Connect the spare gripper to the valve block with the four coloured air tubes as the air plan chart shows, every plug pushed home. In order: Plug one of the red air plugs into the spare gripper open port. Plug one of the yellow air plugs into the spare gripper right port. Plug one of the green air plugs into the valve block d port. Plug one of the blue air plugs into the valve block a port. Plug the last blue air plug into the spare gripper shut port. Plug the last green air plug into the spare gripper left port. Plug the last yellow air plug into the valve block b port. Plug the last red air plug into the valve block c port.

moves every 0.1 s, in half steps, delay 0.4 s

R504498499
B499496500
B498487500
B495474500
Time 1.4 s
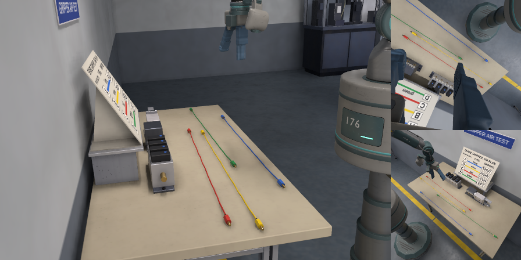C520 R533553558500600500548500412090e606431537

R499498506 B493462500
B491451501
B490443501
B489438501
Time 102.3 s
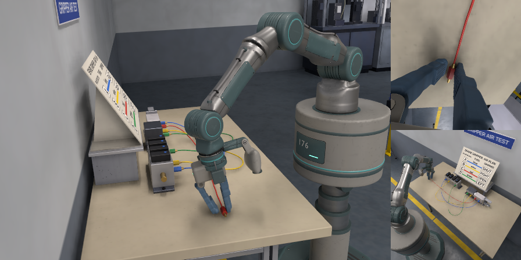C520 R512642466521598502597479512020e558527519

hold
hold
hold
hold
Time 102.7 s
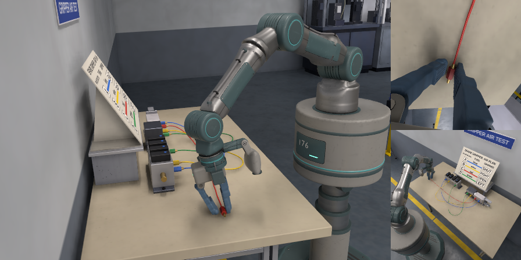C520 R512642466521598502597479512019e558527519

hold
hold
R502496503
R501488504500502500500
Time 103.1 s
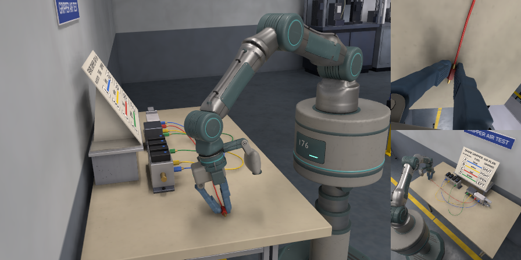C520 R512642466521598502597479512012e558527519

R501468507500512500500
R498448514498524501500
R493438531498532501500
R488440547500534500500
R484452561502536499500
R481466570502536499500
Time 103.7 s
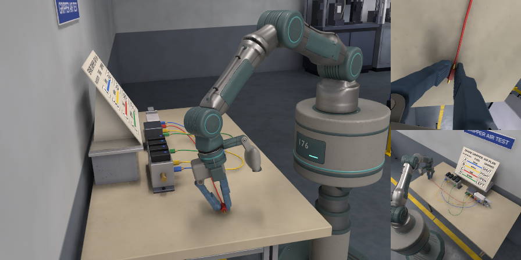C520 R512637467520598500598480504012e559522521

R479482577500536500500
R478492580500538500500
R480496579500538500500
R480496579500536500500
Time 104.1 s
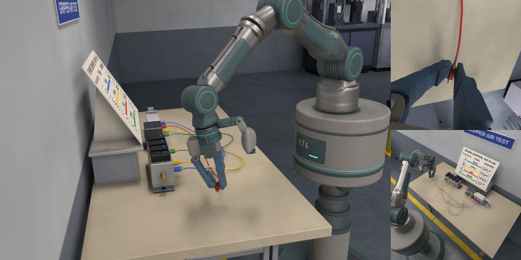C520 R509627479520598495595480478012e559510530

R478496580500536500500
R478498580500536500500
R478498580500536500500
R480498579503536500500
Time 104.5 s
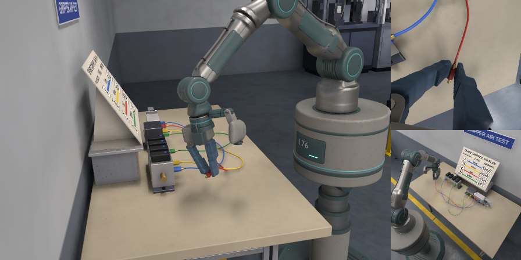C520 R504626495518598490586479453012e557504541

R479498577503538500500
R479500577500538500500
R477502576500536500500
R475506570501536502500
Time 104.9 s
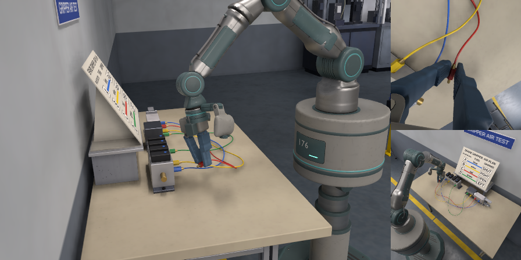C520 R500627512515598485570479432012e555500551

R471512558501536502500
R467514546501536502500
R462514529500536500500
R461510515500534500500
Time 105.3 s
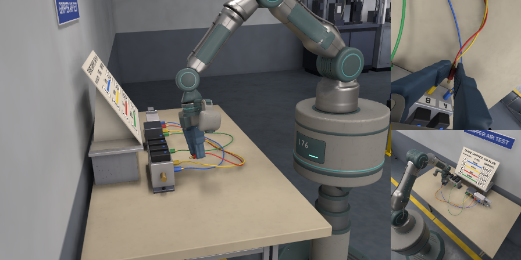C520 R495628527510598482549479415012e553498560

R468506504501524502500
R474502500501516502500
R486500498
R494498499
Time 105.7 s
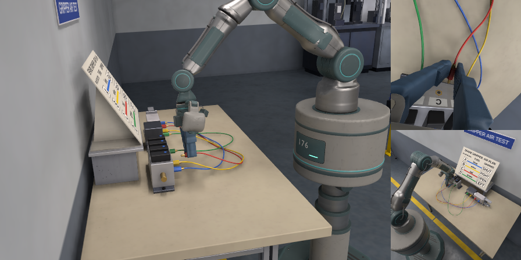C520 R487631535506598480525479405012e549501564

hold
R502496499
hold
hold
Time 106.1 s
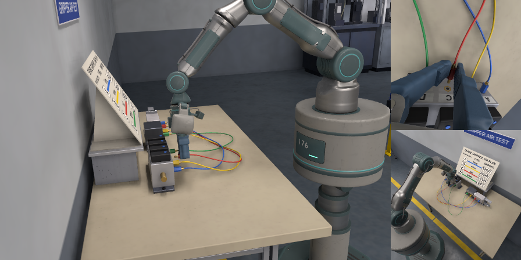C520 R483632534504598480518480404012e548503564

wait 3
R503496498
R505496496
hold
hold
R503498500
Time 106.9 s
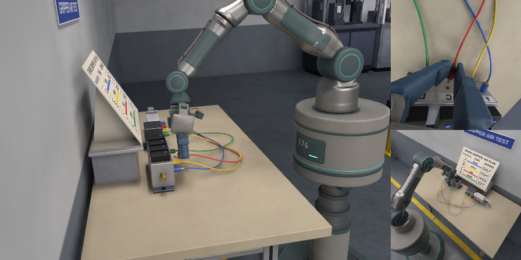C520 R482632534504598480518480404012e548503564

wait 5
R493498498500502503500
R484496495
R484496495
R488496497
R492498499
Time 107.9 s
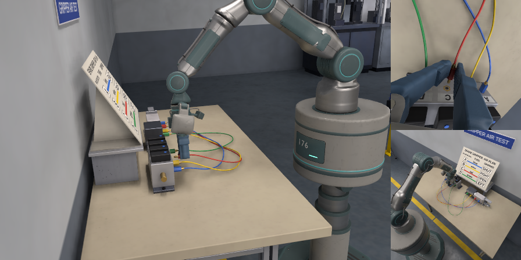C520 R483632534504598480518480404012e548503564

R492498499
R490498497
R489498499
R486498498
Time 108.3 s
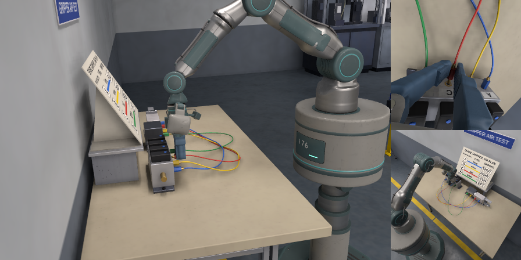C520 R479631533503598480517480404012e547505563

R482498496
R482498496
R479498496
hold
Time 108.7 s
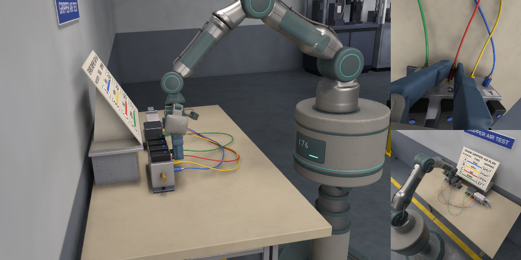C520 R477632533503598480517480404012e546507563

hold
R494498499
R500498500
R503498500
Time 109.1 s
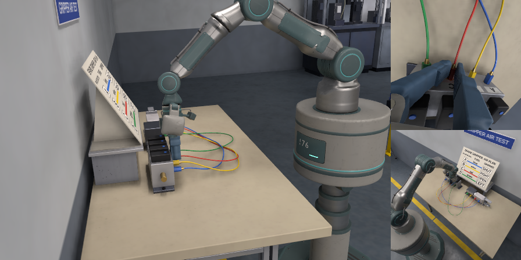C520 R475632532504598480517480404012e544508563

R506498501
R507498502
hold
hold
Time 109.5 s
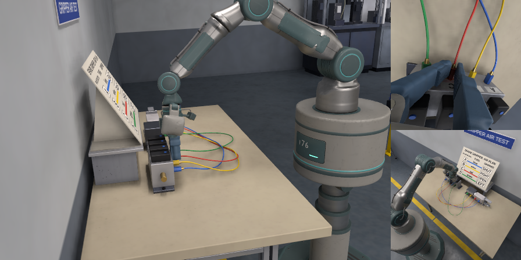C520 R475632532503598480517480404011e545508563

R506498501500500500510
R506498501500500500508
hold
R504498502
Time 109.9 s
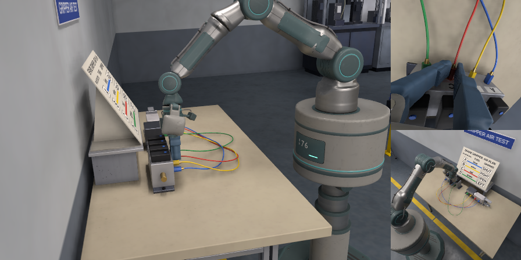C520 R475632532503598480518480404011e545507563

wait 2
R504494502
R504490502
R507476502
R512462503500500500530
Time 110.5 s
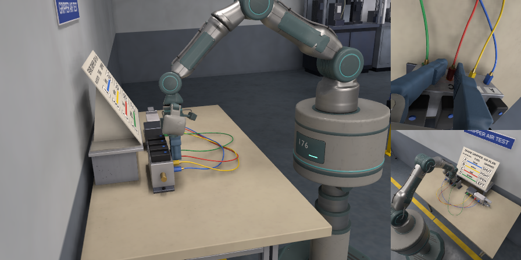C520 R476632532503598479518479404020e545507563

R526448505503500500500
R540442507506500501540
R556436510507500502540
R565436513511500501533
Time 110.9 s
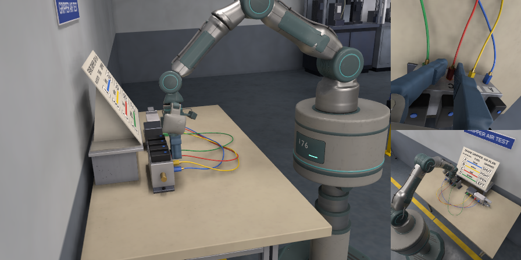C520 R476629533503598480518479404020e547504564

R571436513513500500500
R569438515514500502500
R565442515514500502500
R559448515514500502500
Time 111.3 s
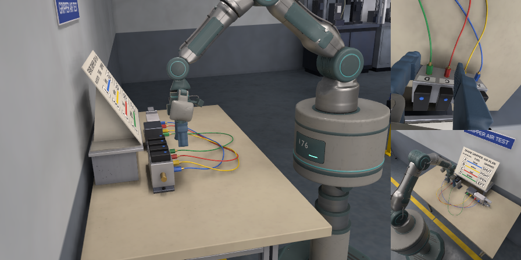C520 R485617535501599483518483403076e558491565

R546458510513500500500
R533470507511500501500
R519482505507500499500
R510490503504500499500
